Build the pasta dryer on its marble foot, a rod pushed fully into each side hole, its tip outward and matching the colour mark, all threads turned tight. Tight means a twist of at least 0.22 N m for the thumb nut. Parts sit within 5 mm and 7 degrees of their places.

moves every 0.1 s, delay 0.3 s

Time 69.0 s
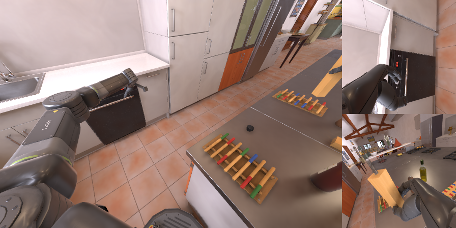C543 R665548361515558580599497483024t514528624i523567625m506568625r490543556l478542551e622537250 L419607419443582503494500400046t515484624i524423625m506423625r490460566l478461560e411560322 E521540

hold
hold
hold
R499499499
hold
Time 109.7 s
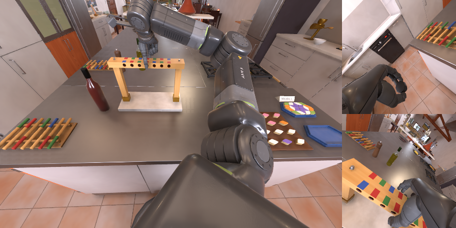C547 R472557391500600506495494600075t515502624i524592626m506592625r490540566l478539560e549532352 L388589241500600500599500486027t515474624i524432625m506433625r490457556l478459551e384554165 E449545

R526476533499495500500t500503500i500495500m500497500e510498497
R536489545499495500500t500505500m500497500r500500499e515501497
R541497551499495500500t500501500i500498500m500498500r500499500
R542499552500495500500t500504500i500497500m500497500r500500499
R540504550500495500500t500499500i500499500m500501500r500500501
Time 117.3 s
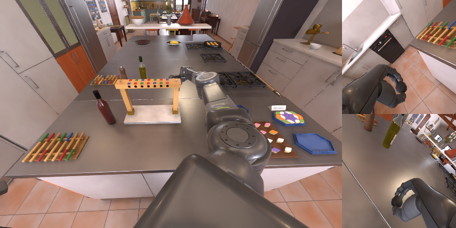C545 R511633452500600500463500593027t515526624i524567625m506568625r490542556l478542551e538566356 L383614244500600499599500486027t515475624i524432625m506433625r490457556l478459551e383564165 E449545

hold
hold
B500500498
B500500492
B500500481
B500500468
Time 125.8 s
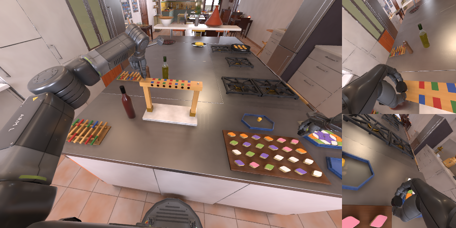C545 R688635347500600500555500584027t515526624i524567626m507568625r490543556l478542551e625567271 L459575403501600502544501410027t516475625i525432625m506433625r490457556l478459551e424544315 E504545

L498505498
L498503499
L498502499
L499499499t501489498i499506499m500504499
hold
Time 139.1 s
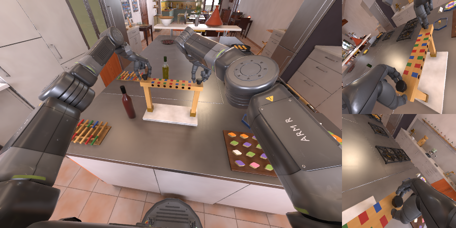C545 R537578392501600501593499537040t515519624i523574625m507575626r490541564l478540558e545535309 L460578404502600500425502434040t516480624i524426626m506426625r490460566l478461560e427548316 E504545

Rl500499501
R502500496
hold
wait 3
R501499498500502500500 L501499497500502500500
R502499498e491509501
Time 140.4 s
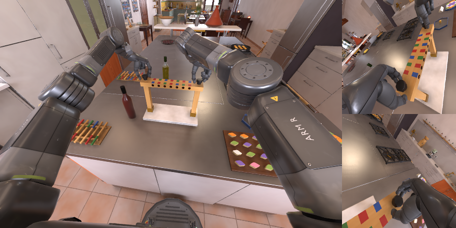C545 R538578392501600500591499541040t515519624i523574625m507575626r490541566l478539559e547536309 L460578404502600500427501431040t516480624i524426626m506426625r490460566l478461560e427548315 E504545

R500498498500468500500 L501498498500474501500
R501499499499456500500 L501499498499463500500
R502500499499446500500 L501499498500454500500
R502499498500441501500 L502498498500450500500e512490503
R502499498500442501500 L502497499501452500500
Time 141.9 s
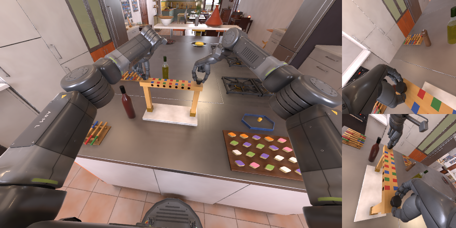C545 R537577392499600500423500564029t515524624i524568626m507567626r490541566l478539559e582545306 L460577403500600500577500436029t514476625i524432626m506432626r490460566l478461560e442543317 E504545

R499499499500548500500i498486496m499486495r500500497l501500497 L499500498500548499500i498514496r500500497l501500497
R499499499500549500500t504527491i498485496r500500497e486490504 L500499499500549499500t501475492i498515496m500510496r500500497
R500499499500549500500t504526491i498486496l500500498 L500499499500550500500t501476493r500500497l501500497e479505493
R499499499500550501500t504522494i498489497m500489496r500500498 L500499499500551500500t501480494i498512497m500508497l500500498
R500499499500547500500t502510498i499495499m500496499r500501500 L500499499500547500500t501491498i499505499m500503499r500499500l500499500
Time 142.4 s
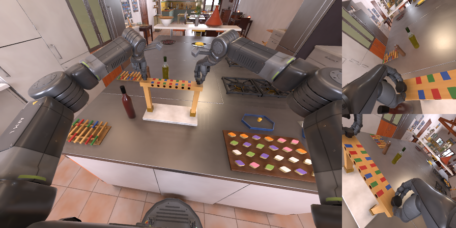C545 R538577392500600500484500599025t514527623i524567625m506566625r490540562l479539556e588539304 L460578403500600500516500401025t515474624i524433626m506434624r490460563l479461557e422547315 E504545

R500499499500543500500t500500499i500501500m500501500r500500501l500500501 L500499499500542499500t501500500i500499500m500499500r500500502l500500502
R500499499500539500500t500499500i500501500m500501500 L500499499500539499500t500501500i500499500m500499500
R500499498500529500500t500499500i500502500m500502500 L501499499501529500500t500501500i500498500m500498500
R500499497500512500500t501499500i500502500m500502500 L502499498501512500500t499502500i500498500m500498500
R501499497500491500500t501497500i500505500m500504500r500500501e509497499 L501499497500491500500t499504500i500496500m500496500
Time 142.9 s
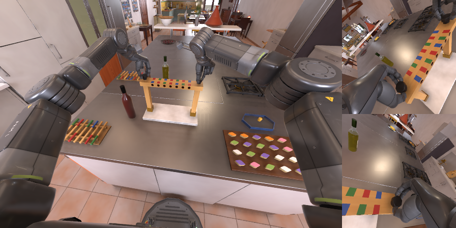C545 R538577392500600500560500580028t513525624i524568625m506567625r491540561l479539555e574535308 L460577403500600500441500420028t516475624i525431626m506433625r490460562l479460556e419549314 E504545

R501499498500472500500t501495500m500505500r500500502l500500502 L501498497500472500500t499505500i499495499m500495500r500500502l500500501
R502499498500460500500t501496501 L501498497500460501500t500503500i499497499l500500502
R502500498500454500500i500502500r500500502 L502500498500454500500e490504496
R502499498500451500500r500500502l500500502 L502499499501452500500r500500501
R501499499500450501500e529513492 L501499499501450500500l500500501e517503504
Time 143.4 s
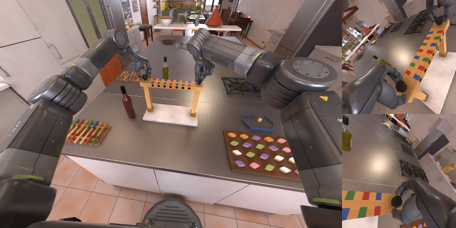C545 R538577392500600500555500584038t514520624i524573625m506573625r491540563l479539556e572536308 L460578403500600500446500416038t515480624i524426625m506427625r490460564l479461558e420549314 E504545

R501499499500450501500r500500502 L501497499501450500500r500500501
R501498499500451501500t500504500i500497500m500497500l501500501 L501499499500451499500t500498500i500501500m500501500
R501499499500452500500t500506500i500494500m500495500 L501499499500452500500t500495500i500507500m500504500
R500499499501452500500t500506500m500495500 L500498499500452500500i500509500
R499499499501459501500t500506500i500494500m500495500 L500499498500459500500t500496500i500504500m500504500
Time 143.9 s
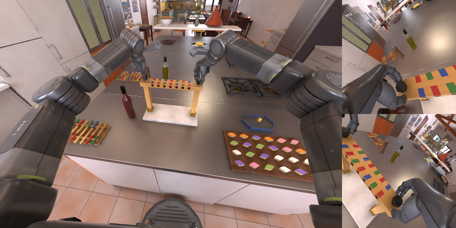C545 R538578392500600499465501594039t515520625i524574625m506573626r491540566l479539559e588543304 L460578403500600501534500406039t515480624i524426625m506426625r490460566l479461560e425549316 E504545

R500499498501477501500t500502499i499498499m500499499 L500499497500477500500t500501500i500504500m500504500
R499499498500500500500t501512497i499494498m500495498r499500498l500500499 L499499497499500500500i500499500m500504501
R499499498500524499500t502522493i498490497m500491496r500500497l500500497e514495494 L498499497499524500500t500499500m500501500
R498498497500540499500t503529490i498486496m500487495r500500497 L498499497500540500500t501488498i499504499m500503499r500500499l500500499e452509496
R499498497500547500500i498486496r500500497l501500497 L498500497500547500500t502477493i498511497m500508496r500500497l501500497
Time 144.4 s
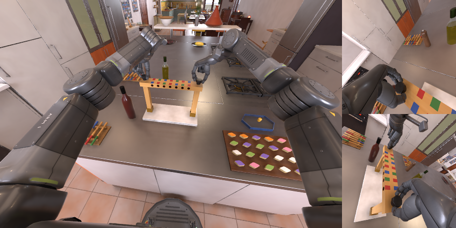C545 R537578392499600500423499564029t515525625i524569625m506568625r491540566l479539559e582547306 L460578403500600501577501436030t515477624i524433625m506432625r490460566l479461560e442546317 E504545

R499498498500549500500i498485496m499486495r500500497e499489499 L499499498500549500500t503468488i498517495m499513494
R500499500500549500500i498486496m499487495r500500497l501501498 L500499499500549500500t502471490r500500497l501499497
R499498499500550500500t504525492m499488496r500500497l500500498 L500499499500550499500i498518495m500513495r500500497l500500498
R499498499500551500500t503521494i499489498m500490497l500500498 L500499499500551499500t501477492i498515496m500511496l500500498
R499498499501548500500t501509498i499495499m500496499r499500500l500499500 L500499499500548499500t501490498i499506499m500504499r500500501l500501500
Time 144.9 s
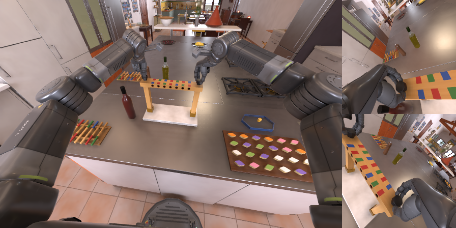C545 R538578392500600500483500599025t514527624i524568625m506568625r490540561l479539555e589542304 L460578403499600500517500401025t516473624i524432625m506434624r491460563l479461557e423550315 E504545

R500498499500543500500t500499500i500501500m500500499r500500502l500500502 L500499499500542500500t501500500i500499500m500499500l500500501
R501499498500539500500m500501500 L501499498500539500500t500501500i500498500m500499500e523487505
R501499498500529500500t501499500i500502500m500502500 L501499498501529500500t499501500i500498500m500498500
R501499498500512500500t501499500i500502500m500502500 L501498498501512500500t499501500i500498500m500497500
R501499498500490500500t501496500i500505500m500504500 L501498498500491501500t500504500i500496500m500495500l500500501
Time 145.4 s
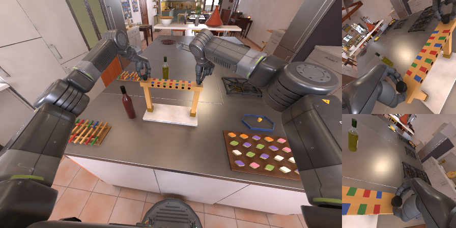C545 R538578392500600500560500580029t513525624i524569625m506569625r490540561l479539555e574538308 L460578403500600499441500420028t517475624i524431626m506433624r491460562l479461556e421553314 E504545

R501499498500471500500t501494500i500505500m500504500r500500502l500500502 L502498497500471501500t500504500m500495501r500500502l500500502
R502499498500458500500i500502500e542504491 L502499497500458500500t499504500e480511495
R502499498500451500500t500498500r500500502 L502499497501451500500l500500502e495517498
R501499498500447500500r500500502l500500502 L501498499501447500500m501499500r499500502e513516504
R501500499500447501500 L502499500500447500500
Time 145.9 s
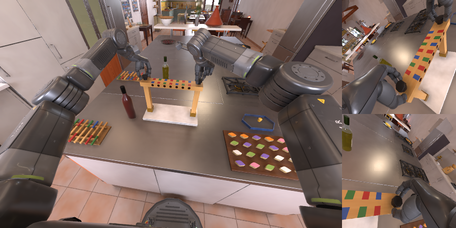C545 R538577392500600500554500584039t515520624i524574625m506574625r491540562l479539556e572538308 L460578403500600500446499416037t516479624i524426626m506427625r491460564l479461558e421551314 E504545

R501499499500448501500r499500502 L501499500500448500500
R501499499500450501500t500505500i500496500m500496500l500500501 L501498499500450500500t500495500i499505500m500505500
R500498499500451501500i500495500m500495500 L500499498500451500500i499506500
R499499499501452500500t500505500i500495500 L500499498500452500500t500495500i500506500m500505500
R499499498501465500500t500504500i500495500m500495500 L499499498500465501500t500496500i500506500m500505500
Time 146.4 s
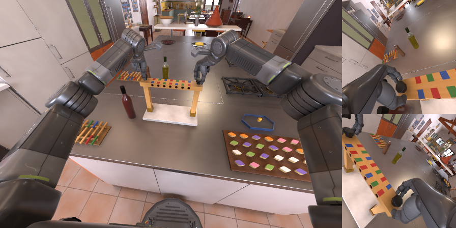C545 R538577392500600499468501595039t515520624i524574625m506574625r490540565l478539559e588543304 L460578403500600500532500405039t515480624i524426626m507426625r490460566l478461559e425555316 E504545

R499500498501484500500t500504500i499500500m500495500 L499498497500484501500t501493499i500504499m500503499
R500499498500511500500t500502500i499499500m500499500e507498497 L499499497500510500500t503480494i499509497m499508496r500499498l501500498
R500499498500532500500t501515496i499493498m500495498r500501498l501500499 L498499497500532500500t504470489i498513495m499512494r500500497e460511499
R499499497500544500500t502523493i499488497m500491496r500500497l501500497 L498499497499544500500t503473491m500511496l501500497
R498499497500548500500t503519494i499489497 L498499497499549500500t502474491i498516496m500512496r500500497
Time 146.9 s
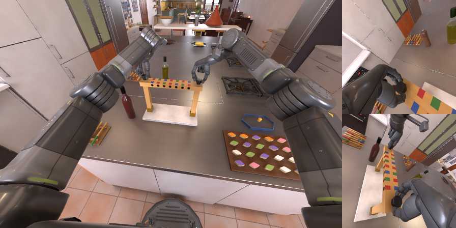C545 R537577392500600500424500564029t515525625i524569626m506568626r490540566l478539559e581547307 L460578403500600501576500435028t514475624i524432626m506433625r490460566l478461559e444549317 E504545

R499499499500550500500t503520494i498489497r500500497l501500497e493497503 L500498499500550500500r500500497l501500498
R499499500500551500500t504521493i498488497m500490496r500500497 L500499499500552500500t501475492r500500497l500500498
R499499500500553500500t504522493l501500498 L500499499500554500500t501477492i498514496m500510496r500500497l500500498
R500498499500552500500t502512497i499493498m500494498r500500499l500500499 L500499499500552499500t500487496i499508498m500506498r500500499l500500499
R500498498500546500500t500501500i500499500m500499500r500500501l500500501 L500499498500545499500t500499500i500501500m500501500r500500501l500500501
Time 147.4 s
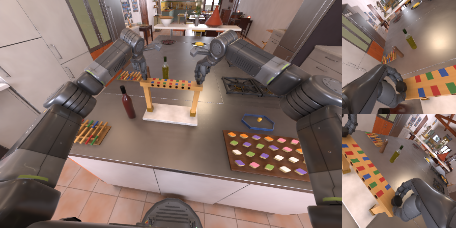C545 R538578392500600500500500600026t514527624i524568625m506568625r490540562l479540556e586545305 L460579403499600500500500400025t516473624i524432626m506434625r490460561l479460555e422556315 E504545

R500498498500541500500t500499500i500501500m500501500 L501499498500541499500t500501500i500499500m500499500
R501499498500535500500t500499500i500502500m500502500 L501499498500535500500i500498500m500498500
R501499498t500499500i500502500m500502500r500500501 L502499498501519500500t500501500i500498500m500497500r500500501
R501499498500499499500t500498500i500503500m500503500 L502498498501499500500t500502500i500497500m500497500
R501499498500477500500t501494500i500504500m500504500r500500502l500500501 L501498497500478500500t499506500i500495500m500494500r500500502l501500502
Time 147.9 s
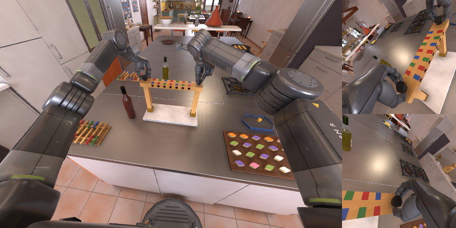C545 R538578392499600500566500575029t513525624i524569625m507569625r490540562l479540556e572542309 L460578403500600500434500425029t516476624i524430626m506433625r490461561l478460555e423555315 E504545

R501499498500462500500t501495500l500500502 L501499497500463500500t499505500i499497500l501501502
R502499498500452500500t501497500r500500502 L502500498500452500500t499503500r500500502l501501502e495520498
R501499498500445500500l500500502e540510489 L502499499500445500500r500500502l500500502e511518502
R502499498500443501500r500500502 L502498499500443500500l500500502
R502498499500446501500r500501501 L502497499500446500500r500499501
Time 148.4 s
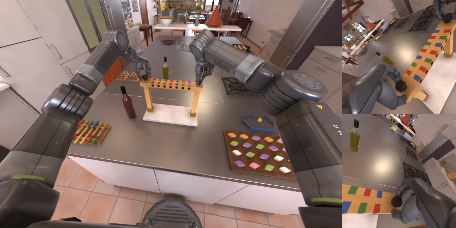C545 R538578392500600500545500589039t514520624i524574625m507574625r490540564l478539557e575543309 L460579403500600500455500411040t516481624i524425626m506426625r490461563l479461557e422556314 E504545

R501499499500449501500t501504500i500496500m500497500r500501501l501500501 L501498499500449500500t500496500i500504499m500503500r500499501l500500501
R500499500501451501500t501505500i500495500m500495500 L500499499500451500500t500495500i500506499m500508500r500499501
R499499499501452500500i500495500m500495500 L499499499500451501500t500495500i500505500m500504500
R499499498501462500500t500504500i500495500m500495500 L499498498500462501500t500496500i500504500m500504500
R499499498501479500500t500504500i499499500m500495500 L500498497500480501500t500501500i500504500m500504500
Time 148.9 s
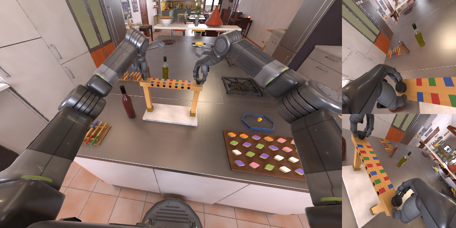C545 R538577392500600499455501589036t515521624i524572625m507573625r490540566l479539559e587548305 L460578403501600500545500411037t515479624i523428625m506427625r490460565l479461559e430558317 E504545

Rt500499500i499499500m500499500 Lt500495499i500502500m500502500
R499498497500499500500t500512497i499493498m500495498r500500499l500500499 Lt502482495i499507498m500506497r500500498l500499498
Rt501523493i499487497m499490496r500500497l500500497 L499499497t503469490i498512496m500511495r500500497l501500497
R499499498t502529490i498485495m499487494 Lt504469489i498514495m500513494l501499497
Rt502526491i498486496m499488495r500500497l501500497 Li498516495m500514494r500500497l501499498
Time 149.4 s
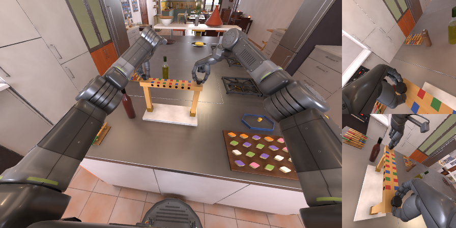C545 R538577392500600500422500562029t516524625i523569626m507568626r490540566l479539560e581549307 L460578403500600501578500438028t515476624i524433625m506433625r490460566l478461559e446551318 E504545

Ri498485495m500487495r500500497 Lt503472490m499514495r500500497l500500498
Rt502525492i499486496m500488496l500500498 Lt503473491i498515496l500500498
R499498499t502524492r500500497l500500498 Lt503475491i498514496m499512495r500500497l500500498
R498498499t501522493i498488497m500490496l500500498 Lt503477493i498512497m500510496l500499498
R498498499t501520494i498489497r500501497l500501498 L499499498t503480494i499511497m501509497r500499497l500499498
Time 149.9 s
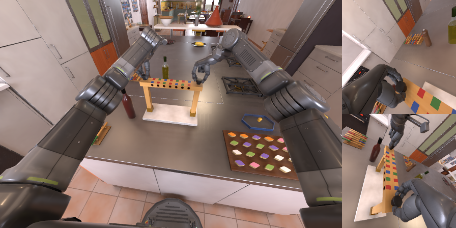C545 R538577392499600500422500562025t515527624i524567625m506567625r490540561l479540555e581549307 L460578403500600500578500437025t515473624i524433625m505434625r490460561l479460555e446551318 E504545

Rt501519495m500491497l500501498 Lt502481494i499510497m501508497l500499498
Rt501518495i498490497m500492497l500501498 Lt502482495l500499498
Rt501517495r499501498 Lt501483495r499499499
R499498498500502500500t501516496i499491498l500501499 L499499498500502500500t502482495
R499498498500517500500t501517496r500501499e512498496 L499499498500516500500
R500498498500535500500t501518495r500502499 L499499498500534500500t502480494i498511497m499509497r500499499
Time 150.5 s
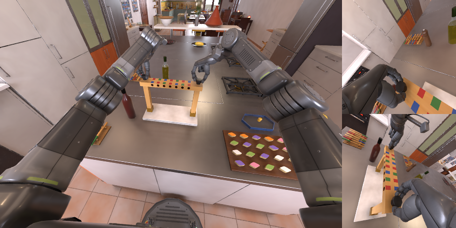C545 R537577392500600500422500562026t515526624i524567625m506567625r490541558l479541552e580549308 L460578403500600500578500437026t515474624i524433625m506433625r490459557l478459552e446551318 E504545

R499498498500546500500 L499499498500546499500
R498499498501548500500t503517496e503503499 L499499498500549499500t501479494r500499499e460515494
R498498499501550500500 L499499499500550499500t501478494m500509497
R499499499500553500500e478500509 L500499499500553500500
R499499499500556500500t504515496i498493498m499493498 L500499498500555500500t501480494
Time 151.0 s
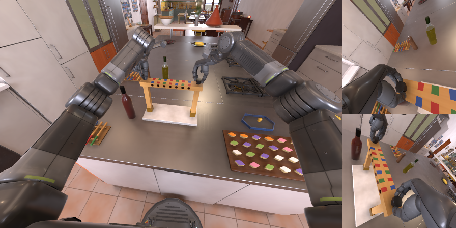C545 R537577392500600500452500588026t513526624i524567625m507567625r490543556l478542551e587548305 L460578403500600500549500413026t516474624i524433625m506434625r490458556l478458551e434558317 E504545

R499499499500553500500t502507498i499496499m500497499 L500499498500552499500t500490498i499505499m500504499e493491499
R499498499500546500500t499500500i501500500m501500500 L500499499500545499500t500501500i500500499m499500500
R500498498500541500500t500499500i501501500m500501500 L499499499501540499500i500499500m500499500
R501499497500532500500t500499500i500502500m500502500 L501499498501531500500t500501500i500499500m500498500
R501500497499515500500t501498500i499503500m500502500 L502499498501515500500t499502500i500498500m500498500
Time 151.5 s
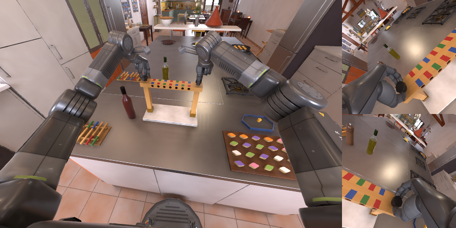C545 R537578392500600501546499589027t513525624i524567625m507567625r490543556l478542551e573547309 L460578403500600500454500411026t516474624i524432625m506434625r490457556l478458551e424558315 E504545

R501500498499495500500t501497500i500503500m500503500e502498500 L502499497500495500500t499503500i500497500m500497500
R502499498500473500500t501495500i500506500m500505500r500499502l500499501 L501499497499474500500t499505500i500495500m500495500r500501502l500501501e490519497
R502499498500458500500r500498506l501498505 L501499497500458501500i500497500m501495500r500502506l501502505
R502499497500448500500t501498500i499503500r500498504l500499504 L501498498500448501500r500501505l500502504e499520498
R501499498499443500500r500497504l501498504 L502498499500443500500r500501503l501502504
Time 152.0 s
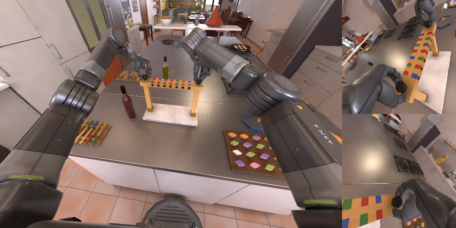C545 R537577392500600500570500571033t513522624i524570626m507571626r490543556l478542551e566545310 L460578403501600500430501429032t516477624i524429625m505431625r490457556l478458551e427554316 E504545

R501499499500443500500t501500500r500498504l501498503e527510491 L502498499500443500500r500500502l501502503
R501499500500446501500m499500500l501499503 L502498499500446500500r500500502
R501499499500448501500t501505500i500494500m499494500r500501504l500500503e504503498 L500499499500448500500t500494500i500505500m500505500r500500504l500499503
R500499499500450501500l500501502 L500499499500450500500i500509500
R499498499501454500500t500505500i500494500m500494500 L500498499500454501500i500504500
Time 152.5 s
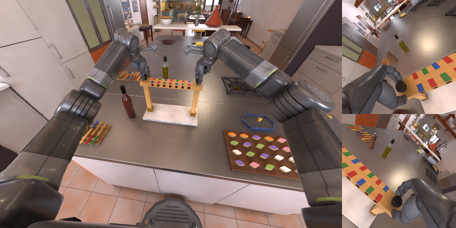C545 R537577392501600500492500600041t514519624i524575626m507575626r490539562l479539557e584549307 L460577403500600500508499400040t515481624i524426625m506426625r490459562l479462556e427561316 E504545

R499501498501469500500t500504500i500495500m500495500 L500499498500469501500t500495500i500504500m500505500
R499499498501490500500t500504500i500496500 L499498497500490501500t500501500i500499500
R500499498500515500500t500505499i500497499m500497499 L498499497500515500500t501495499i499502500m500501500
R499499498500535500500t501517495i499492497m500493496r500500497l500500498 L498499497500535500500t502482495i499508498m500506497r500500498l500500498
R498499497500547500500t503527491i498487496m500488494l501500497 L498500498500547500500t502471490i498514496m500511495r500500497
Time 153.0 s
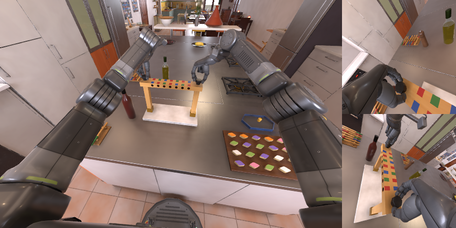C545 R537578392500600500424500565029t515524624i524568626m506568626r490540566l479539560e580551308 L460578403501600500576500435030t515476625i524432625m506431625r490459566l479461559e446553318 E504545

R498499498500551500500t503524492i498488496m500488495r500500497 L499499498500552500500t501472490i498514496m500512495l501500497
R499498499500554500500i498487497m499487496r500500497l501501497 L499499498500554500500t501473491i498515496m499513496r500500497
R499498499501555500500t504523493r500500497e473505510 L499499499500556500500t501474491r500500497l501499498e476504495
R499498499501556500500t503518495i498490498m500490497l500500498 L499499499500556499500t500480494i499512497m500510497l500500498
R499499499500551501500t501507499i499496499m501497499r500500501l500499501 L499499499500550499500t500492498i499504499m501503499r500500501l500501500e496487501
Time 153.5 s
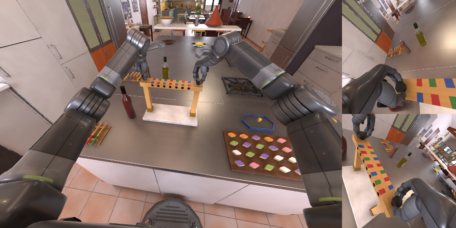C545 R537578392501600500470500595025t514526624i524567625m507567625r490540563l479539557e586551306 L460578403500600500530500405026t516473624i524432625m506433625r490459563l479461557e431562316 E504545

R500499499500545500500t500500499i500501500m501501500 L500499499500544499500t500500499i500499500m501499500l500501501
R500499498500539500500t500499499i500502499m500502499 L500499499500539500500t500501500i500498500m500498500
R500499498500527500500i500502499m500502499r500500501 L501499498500528499500t499501500i500498500m500498500
R500499498499510500500t501499500i500503499m500502499 L502499497501510499500t499502500i500498500m500497500
R501499498499488499500t501496501i500505501m500504500l500500501 L502499497501488500500t499505500i500496500m500495500r500500501l500500501
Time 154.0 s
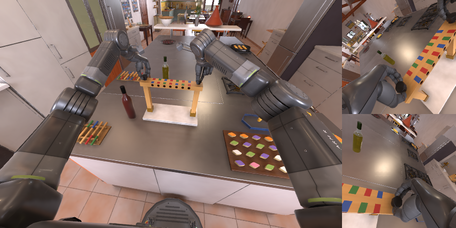C545 R537577392500600501555500583028t514525624i524567626m507568626r490540562l479539556e571550310 L460578403500600500446500416028t517474624i524431625m506432625r490460562l479461556e425559315 E504545

R501498497500468500500t501495501i500505501m500505500r500500502l500500502e533505496 L501499498500468501500r500500502l500500502
R502499497500454500500m500503500 L501498498500455500500e492520498
R502499497500447500500r500500502l500500502 L502498498500447500500r500500502l501500502
R502499498500443500500 L503498498500443500500r500500502
R501500499500443501500r500500501 L502499499500443500500l500500501
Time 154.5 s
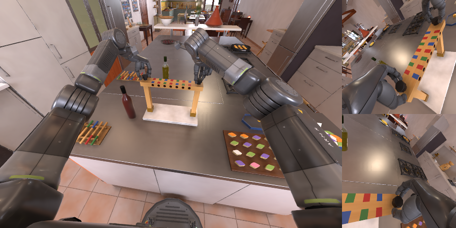C545 R537577392501600500558499581037t514521624i524573626m507573625r490540563l479539557e570549310 L460578403500600500442500418038t516479624i524426626m506427625r490460563l478461557e426558315 E504545

R501499500500445501500t500502500i500497500m500499500 L501498500500446500500t500499500i500502500m500502500l500500501
R500499500500449501500t500505500i500494500m500493500e500499500 L500498499500449500500t500495500i500506500m500505500
R500498499500451500500i500494500m500491500 L500499498500451500500
R499497499501457500500t500505500i500494500m500496500 L499498498500457501500i500506500m500505500
R498499498501474501500t500504500m500496500 L499498498500475501500t500497500i500505500m500505500
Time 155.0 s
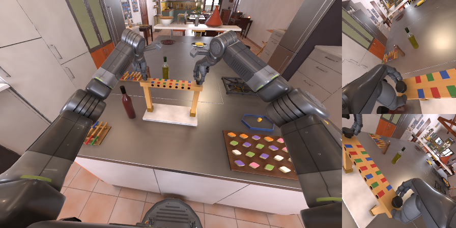C545 R537578392501600500468501595040t515519624i524573626m507574625r491540565l479539559e584554307 L460578403501600500532500405039t515480624i524426626m506426625r490460566l479461559e431561317 E504545

R499499498501497500500t500508499i499496499m499497499 L499499498500497501500t500493499i499504499m500503499l500500499
R500499498500522499500t501520495i498491497m499491497r500501498l500501498 L499500497500522500500t502480495i498509497m500508497r500500497l500500498
R499500498500539499500t501520494m499491496r500500497l501500497e515509495 L499499497499539500500t503470489i498514495m499512494l501500497
R499500498500550500500t502518495i499490498m500489497l501501497e508512497 L498499497499550500500t502473491r500500497
R499499498500555501500t503519495r499500497l501501498 L499499498500554500500t502473491i498516495m500513495r500500497l501499497
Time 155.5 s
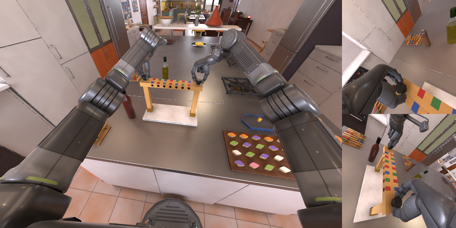C545 R537578392500600500424500565028t515524625i524566626m506567625r491540566l479539559e579552308 L460578403500600501576500435028t515476624i524433626m506433625r490460566l479461560e446554318 E504545

R500499499500557501500t503520494i499489497m500488496r499500497l500500498 L499499499500556499500t501474492i498515496r500500497
R500500499500557500500t503521494l500500498 L499499499500557499500t501475492i498514496m500511496r500500497l500500498
R499499499500554500500t502512497i499494498m500493498r500500499l500500499 L499499499500555499500t500485496i499508498m500507498r500500499l500500499e488491498
R499499499500548500500t500502500i500499500m500499500r500500501l500500501 L500499499501548499500t500497500i499501500m500501500r500500501l500500501
R500499499500542500500t500499500i500501500m500501500 L500499499501542499500t500501500i500499500m500499500
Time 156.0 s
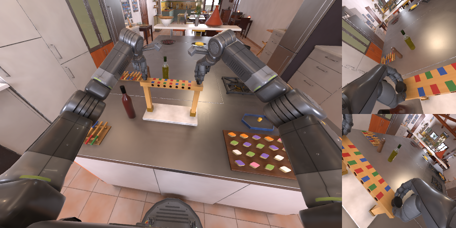C545 R537577392500600500506500600025t514525624i524564626m506567625r490540561l479540555e580554308 L460578403500600499495499400025t516474624i524433625m506434625r490460561l479460555e426563316 E504545

R501499498500536500500t500499500i500502500m500502500 L501499499500536499500t500501500i500498500m500499500
Rt501499500i500503500m500502500 L501499498500521500500t500501500i500498500m500498500r500500501
R500499498500501499500t501498500i500503500m500502500 L502499498501502500500t499502500i500498500m500497500e498495500
R501499498500479500500t501495500i499509500m500506500r500500502l501500501 L501499497501479500500t499505500i500496500m500494500r500500502l500500501e483514497
R501499498500463500500t501496500i499507500l500500502 L501499497500462500500l500500502
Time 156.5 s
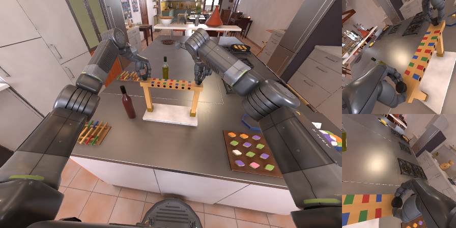C545 R537577392500600501569500572029t513523625i524566626m507569626r490540561l478540555e565550311 L460578403500600500432500427029t517476625i525431626m506432625r490460561l479461555e429556316 E504545

R502499498500452500500t501498500r500500502 L501498497500452500500t499503500i499497500r500500502
R502500498499446500500m500500499r500500502l500500502 L502499498500446500500r500500502l500500502
R502499498499444500500r500500502 L502498499500444500500r500500502l500500502
R501499499500444501500r500500502e521505493 L502499500500444500500
R501499499500446501500t500505500i500495500m500497500l501499501 L501498500500446500500t500495500i500505500m500503500r499500501
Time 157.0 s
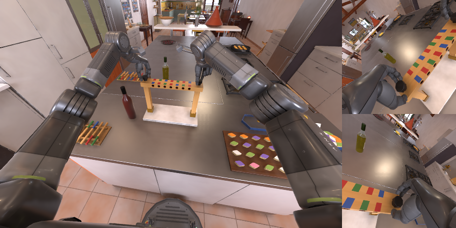C545 R537578392501600500529500596041t515519625i524575626m507575626r490540564l478540557e579555308 L460579403500600500472500404040t515481625i524426626m506426625r491460564l479461557e424562315 E504545

R501498500501448501500t500506500i500494500m500491501 L500499499500448500500t500494500i500506500m500504500
R499497499501450501500i500494500m500496501 L500497498500451500500i500506500m500504500r500500501
R499499499501463501500t500505500i500494500m500495500 L500498497500463500500t500495500i500506500m500504500
R499499498t500506498i500497499m500496498 Lt500501500m500504501
R499499498500508500500t501518495i499492497m499490496r500501498l500501498 L499499498499508501500i500501499m500504500
